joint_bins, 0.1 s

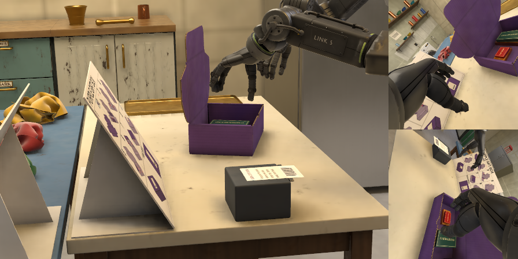R joints 40 32 -64 125 37 -73 8, 401 3 192, 15 -7 -99, 42 91 0, 48, tips 13 9 105, 18 69 105, 3 69 105, -10 71 102, -23 71 91. L joints 2 52 -6 118 53 -57 1, 483 283 200, 15 -7 -99, -89 42 -17, 70, tips 12 2 104, 17 -81 105, 3 -81 106, -10 -81 102, -23 -81 89. Torso joints 766. Base. Camera 339 1716 497, 16 -95 -26, -99 -16 -3

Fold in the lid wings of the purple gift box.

128 128 128 128 128 128 128 151 128 128 128 128 128 128 128 128 128 128 128 128 128 128 128 128 128 128 128 128 128 128 221 128 128 128 128 128 128 128 128 128 128 128 128 128 128 128 128 126 138 123
